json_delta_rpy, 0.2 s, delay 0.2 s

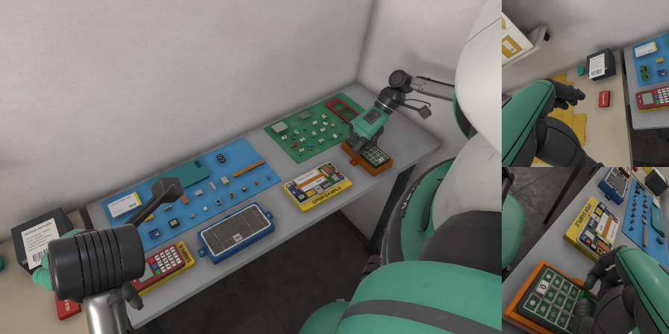R 270 -450 30, 0 1 -100, 40 92 1, 5, tips 18 32 107, 19 61 108, 6 44 67, -10 41 60, -22 40 54. L 415 274 340, 0 0 -100, -100 0 0, 96, tips 15 12 123, 21 -106 124, 4 -106 125, -12 -107 122, -28 -104 102. Base. Camera 116 328 812, 39 -53 -75, -83 -56 -3

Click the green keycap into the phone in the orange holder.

{"right": {"position": {"x": 1.8, "y": -0.4, "z": 0.2}, "grip": 0.00, "thumb": {"thumb_x": 0.0, "thumb_y": 1.0, "thumb_z": 0.0}, "index": {"index_x": -0.1, "index_y": -2.3, "index_z": 0.1}}}
